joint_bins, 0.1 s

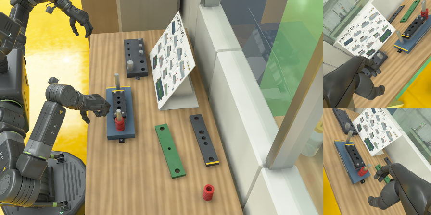R joints 139 78 -90 127 104 -83 28, 367 -266 224, 1 0 -100, 91 42 1, 50, tips 15 14 125, 24 79 126, 6 79 126, -10 40 66, -21 39 59. L joints 140 79 -93 126 105 -82 26, 372 276 220, 0 -1 -100, -90 43 0, 32, tips 15 -23 124, 24 -70 125, 7 -70 125, -10 -40 66, -22 -39 60. Torso joints 197. Base. Camera 384 -1104 1163, 18 65 -74, 97 -26 1

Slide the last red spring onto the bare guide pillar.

127 129 128 127 128 128 127 133 128 128 128 128 128 128 128 128 128 128 128 128 128 128 128 128 127 128 128 128 128 129 85 128 128 128 128 128 128 128 128 128 128 128 128 128 128 128 128 135 118 126
